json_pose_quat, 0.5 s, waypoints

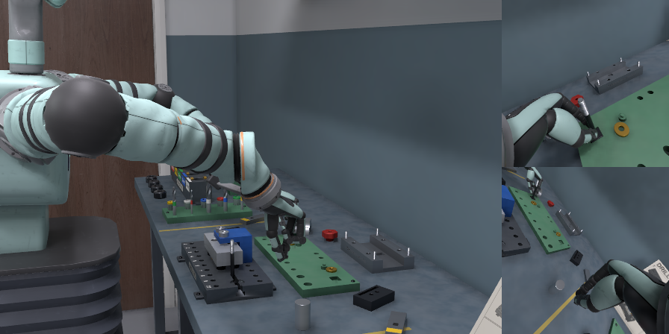R 427 -325 155, 0 0 -100, 96 26 0, 0, tips 12 32 105, 16 41 105, 6 37 60. L 598 145 45, 1 -45 -89, -100 -2 0, 0, tips 13 -29 104, 13 -46 106, 5 -37 59. Base. Camera 120 -1240 500, 26 95 -20, 96 -26 -1
{"right": {"position": [0.427, -0.325, 0.155], "rotation": [0.001, -0.607, -0.795, -0.001], "gripper": 0.000, "thumb": [0.012, 0.032, 0.105], "index": [0.016, 0.041, 0.105], "middle": [0.006, 0.037, 0.060]}, "left": {"position": [0.598, 0.145, 0.045], "rotation": [0.162, 0.695, -0.681, 0.166], "gripper": 0.000, "thumb": [0.013, -0.029, 0.104], "index": [0.013, -0.046, 0.106], "middle": [0.005, -0.037, 0.059]}, "base": [0.000, 0.000, 0.000]}

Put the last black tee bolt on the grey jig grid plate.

{"right": {"position": [0.427, -0.325, 0.154], "thumb": [0.012, 0.035, 0.104], "index": [0.016, 0.042, 0.105]}, "left": {"position": [0.597, 0.145, 0.045], "gripper": 0.007, "thumb": [0.013, -0.023, 0.105], "index": [0.013, -0.053, 0.106], "middle": [0.005, -0.037, 0.061]}}
